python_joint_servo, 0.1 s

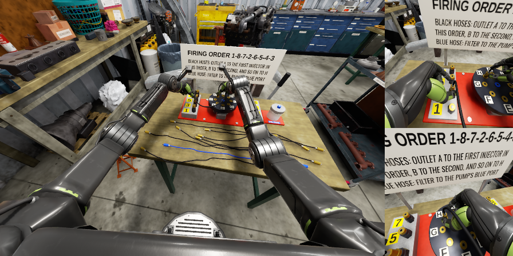R joints 58 1 -17 52 3 -57 64, 766 -123 134, 38 46 -80, 80 -60 3, 14, tips 16 26 124, 15 67 125, 6 43 73, -10 41 63, -21 39 58. L joints 63 8 -41 52 41 -53 52, 727 32 133, 12 -60 -79, -98 -22 2, 18, tips 15 -24 125, 15 -70 126, 6 -44 71, -10 -41 64, -22 -40 57. Torso joints 454. Base. Head 3 49. Camera 103 4 569, 65 4 -76, 6 -100 0
right.servo_j([1.007, 0.018, -0.291, 0.911, 0.060, -1.003, 1.111])
right.gripper.move(0.014)
right.move_thumb(0.016, 0.026, 0.124)
right.move_index(0.015, 0.067, 0.125)
right.move_middle(0.006, 0.043, 0.073)
right.move_ring(-0.010, 0.041, 0.063)
right.move_little(-0.021, 0.039, 0.058)
left.servo_j([1.100, 0.143, -0.713, 0.911, 0.722, -0.920, 0.902])
left.gripper.move(0.018)
left.move_thumb(0.015, -0.024, 0.125)
left.move_index(0.015, -0.070, 0.126)
left.move_middle(0.006, -0.044, 0.071)
left.move_ring(-0.010, -0.041, 0.064)
left.move_little(-0.022, -0.040, 0.057)
torso.move(0.454)
base.move(0.000, 0.000, 0.000)
head.move(0.056, 0.861)

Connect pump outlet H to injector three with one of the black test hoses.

right.servo_j([0.991, 0.059, -0.273, 1.000, 0.097, -1.070, 1.076])
right.gripper.move(0.015)
right.move_thumb(0.015, 0.026, 0.124)
right.move_index(0.015, 0.068, 0.125)
right.move_middle(0.006, 0.043, 0.074)
right.move_ring(-0.010, 0.041, 0.065)
right.move_little(-0.021, 0.039, 0.059)
left.servo_j([1.132, 0.200, -0.722, 0.955, 0.779, -0.965, 0.897])
left.gripper.move(0.022)
left.move_thumb(0.015, -0.021, 0.125)
left.move_index(0.015, -0.071, 0.125)
left.move_middle(0.006, -0.044, 0.073)
left.move_ring(-0.010, -0.041, 0.065)
left.move_little(-0.022, -0.040, 0.058)
torso.move(0.452)
head.move(0.053, 0.861)
